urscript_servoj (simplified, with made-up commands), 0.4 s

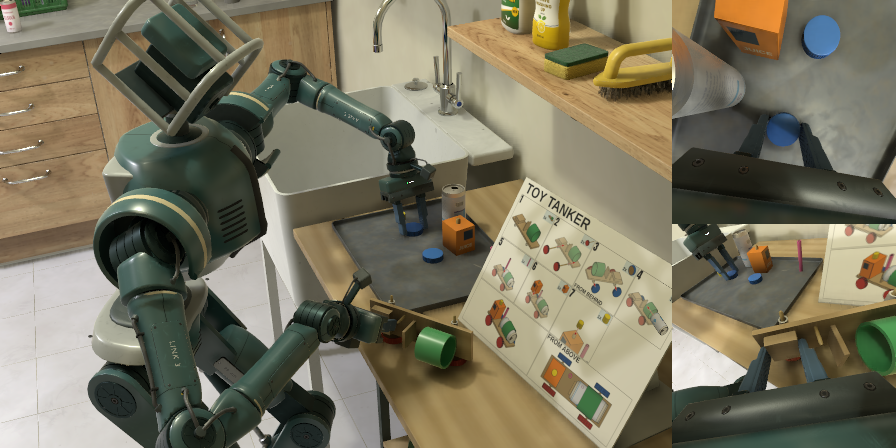R joints 34 49 -62 130 -130 39 3, 366 -13 55, 33 78 -53, 92 -38 0, 39. L joints 92 92 -110 114 -90 60 -32, 365 402 20, 17 -20 -96, -79 -61 -1, 42. Torso joints 319. Base. Camera 652 -1309 1005, -23 84 -49, 97 22 -7
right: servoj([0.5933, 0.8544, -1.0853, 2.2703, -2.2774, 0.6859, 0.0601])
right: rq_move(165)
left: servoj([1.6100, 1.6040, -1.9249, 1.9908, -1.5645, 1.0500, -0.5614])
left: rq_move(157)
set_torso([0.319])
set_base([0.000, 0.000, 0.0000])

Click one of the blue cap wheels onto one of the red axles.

right: servoj([0.5927, 0.8551, -1.0851, 2.2709, -2.2786, 0.6849, 0.0597])
right: rq_move(189)
left: servoj([1.6610, 1.5918, -1.8235, 2.1053, -1.5549, 1.1831, -0.4194])
left: rq_move(182)
